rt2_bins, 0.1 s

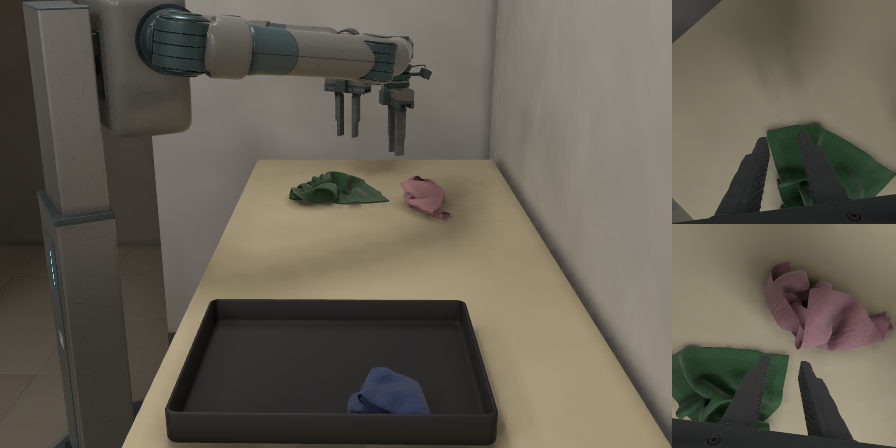R 724 37 142, 0 -1 -100, -20 -98 1, 36. L 710 282 141, 0 0 -100, 54 -84 0, 36. Base. Camera -384 -1743 653, 44 84 -33, 89 -46 -1

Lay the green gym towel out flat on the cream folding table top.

0 127 129 123 128 128 128 184 127 128 123 128 128 128 183 128 128 128
